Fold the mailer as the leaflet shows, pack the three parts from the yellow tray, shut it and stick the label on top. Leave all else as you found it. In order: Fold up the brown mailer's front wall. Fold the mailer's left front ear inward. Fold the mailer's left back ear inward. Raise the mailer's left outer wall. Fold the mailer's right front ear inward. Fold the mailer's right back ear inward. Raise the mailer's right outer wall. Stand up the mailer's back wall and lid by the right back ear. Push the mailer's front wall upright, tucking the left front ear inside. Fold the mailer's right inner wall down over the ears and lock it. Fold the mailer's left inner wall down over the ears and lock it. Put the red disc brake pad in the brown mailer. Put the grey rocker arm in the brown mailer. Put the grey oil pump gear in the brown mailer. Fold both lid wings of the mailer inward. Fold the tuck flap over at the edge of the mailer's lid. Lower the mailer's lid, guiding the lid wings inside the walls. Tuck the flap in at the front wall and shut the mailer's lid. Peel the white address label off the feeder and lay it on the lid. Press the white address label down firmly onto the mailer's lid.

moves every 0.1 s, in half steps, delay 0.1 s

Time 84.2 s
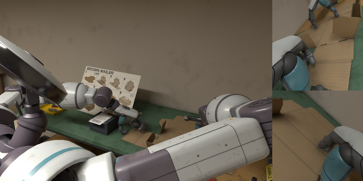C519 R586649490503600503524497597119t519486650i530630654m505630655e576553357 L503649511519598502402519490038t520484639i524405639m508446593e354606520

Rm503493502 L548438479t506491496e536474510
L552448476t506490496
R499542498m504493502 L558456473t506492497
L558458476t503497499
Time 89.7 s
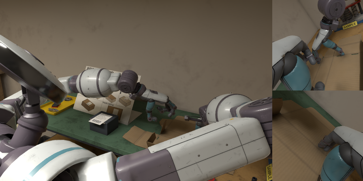C519 R586649490502600503525497597119t520487650i530630654m506630655e576552357 L535620492528596503404528490032t524478637i524405639m508446593e388595523

L400550555502498480500e350552490
L396550559501498479500e346548478
Rm502494501 L397550557501498479500e348540468
L411550552502498480500
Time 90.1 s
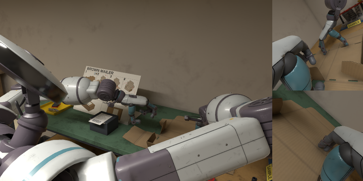C519 R586649490502600503525497597119t520487650i530630654m506630655e576552357 L515628503541591505410542489032t524478637i524405639m508446593e358604521

L429550542502500483500
L456558528500500490500
L478564518
L496562508
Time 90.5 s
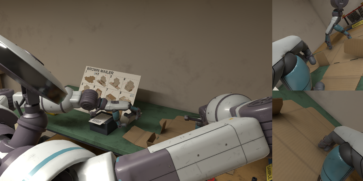C519 R586649490502600502525497597119t520487650i530630654m506630654e576552358 L499637511553585507416553490032t524478637i524405639m508446593e336611514

L504554505
Rm502493502 L505534503
hold
R497540497 L503504503t499500500
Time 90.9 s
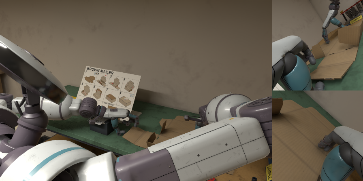C519 R586649490502600502525497597119t520487650i530630654m506630654e576552358 L498647511553585507416553489032t524478637i524405639m508446593e335616513

Lt500501500
Rm502493503
hold
hold
hold
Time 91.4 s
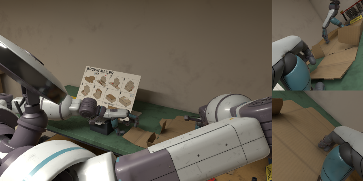C519 R586649490502600503525497597119t520487650i530630654m506630655e576552357 L498647511552585507416553489033t524479637i524405639m508446593e335616513

hold
L519504495
L534504488e534506511
L543496486498500510500e549492519
L543482486496500521500
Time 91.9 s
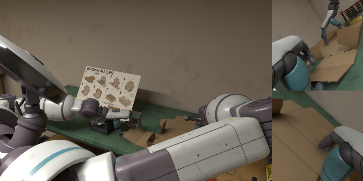C519 R586649490502600503525497597119t520487650i530630654m506630655e576552357 L502647509552585507415552489033t524479637i524405639m508446593e338617514

Rm502494501 L542464489495500535500e585462532
L538452490495500545500t500499500e599450533
L540444486495500538500
L543444483498500523500
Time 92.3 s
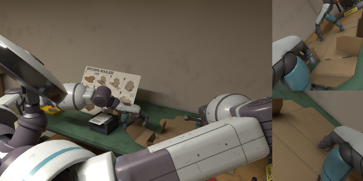C519 R586649490502600502525497597119t520487650i530630654m506630654e576552358 L509639506529596504405529488033t524479637i524405639m508446593e354609520

L548450479500500510500
L552456476
L558464473
L563470473e572480503
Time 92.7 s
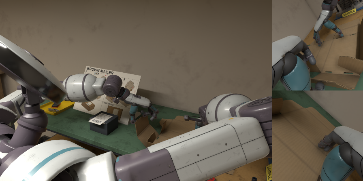C519 R586649490502600502525497597119t520487650i530630654m506630654e576552358 L519629501523597503403523488033t523479637i524405639m508446593e370602523

Rm502494502 L564478471e572480501
L566484470e571486499
L567494469e572492496
L569502470
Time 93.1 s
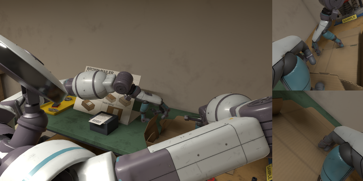C519 R586649490502600502525497597119t520487650i530630654m506630654e576552358 L532623494522597503403523488033t523479637i524405639m508446593e385599523

L561506474
Rm502493503 L551510480
L528508490
L511506501
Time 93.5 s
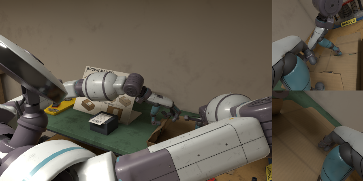C519 R586649490502600502525497597119t520487650i530630654m506630654e576552358 L542623489522597503403523488033t523479637i524405639m508446593e399599522

L504504505t501499499
hold
Rm502494502 L505506503498500501500
Lt501500500
Rm502494501
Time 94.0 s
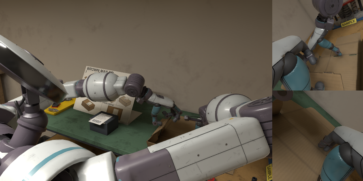C519 R586649490502600503525497597119t520487650i530630654m506630655e576552357 L543624488522597503403523488032t524478636i524405639m508446593e400599522

hold
Lt500501501
hold
hold
hold
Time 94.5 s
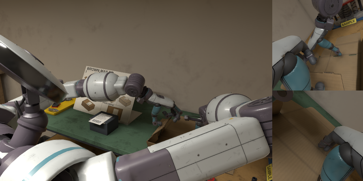C519 R586649490502600502525497597119t520487650i530630654m506630654e576552358 L543624488522597503403522488033t524479637i524405639m508446593e400599522

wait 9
Rm502493502
hold
hold
hold
Rm502493503
hold
hold
hold
hold
hold
Rm501494501
Lt501499500
hold
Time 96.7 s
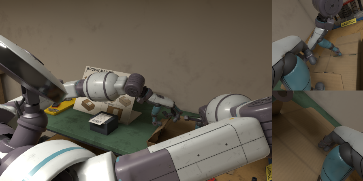C519 R586649490502600503525497597119t520487650i530630654m506630655e576552357 L543624488522597503403522488033t524479637i524405639m508446593e400599522

Rm502494502
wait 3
Lt500500499
hold
hold
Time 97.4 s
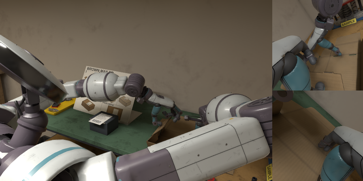C519 R586649490502600502524497597119t520487650i530630654m506630654e576552358 L543624488522597503403522488033t524478637i524405639m508446593e400599522

hold
Lt500500501
hold
hold
hold
hold
Lt499500500
hold
hold
hold
hold
Lt500500501
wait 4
Lt500499500
hold
hold
hold
Rm503493502
hold
Lt501500499
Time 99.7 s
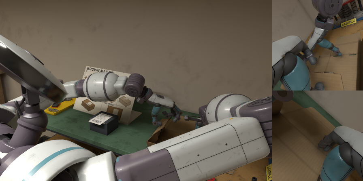C519 R586649490502600502525497597119t520487650i530630654m506630654e576552358 L543624488522597503403522488033t523478638i524405639m508446593e400599522

hold
hold
Rm502493502
hold
hold
hold
hold
Lt501500501
hold
hold
hold
hold
Rm501493502
hold
hold
Lt499500500
hold
hold
hold
Rm502493502
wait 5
Lt501500500
hold
hold
L499486506
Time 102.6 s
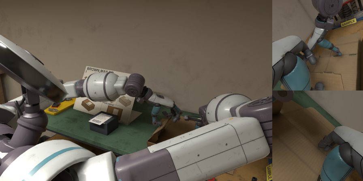C519 R586649490502600502524497597119t520487650i530630654m506630654e576552358 L543624488522597503403522488033t523479637i524405639m508446593e400599522

L496468508e494476502
L495452509e494466502
L493450508e494468502
L495456507
